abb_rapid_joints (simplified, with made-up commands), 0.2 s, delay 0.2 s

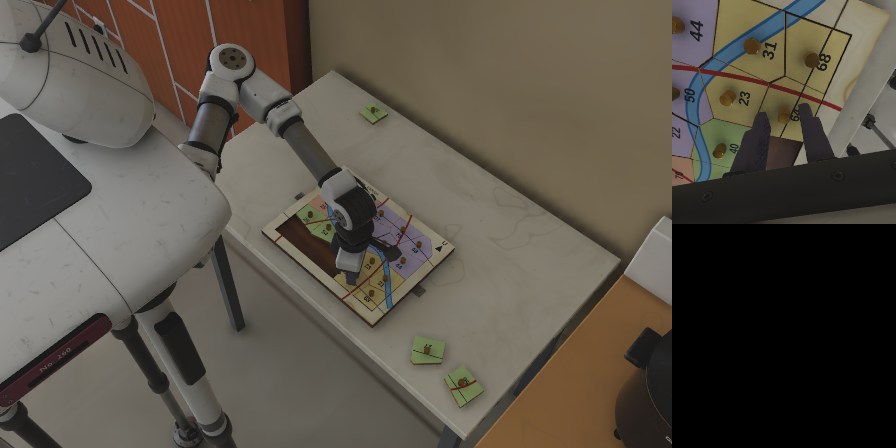R joints -42 97 107 138 98 73 -37, 525 -132 36, 0 0 -100, -86 -50 -1, 30. Torso joints 632. Base. Camera -13 -636 1223, 41 42 -81, 71 -71 -1
MoveAbsJ [-41.5,97.4,107.0,138.4,98.1,73.4,-37.1], v10, fine, tool0;
g_MoveTo 29.6;
Set_torso [631.9];
Set_base [0.0,0.0,0.0];

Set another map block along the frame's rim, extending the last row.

MoveAbsJ [-48.6,100.0,102.9,134.9,92.5,73.2,-26.7], v300, fine, tool0;
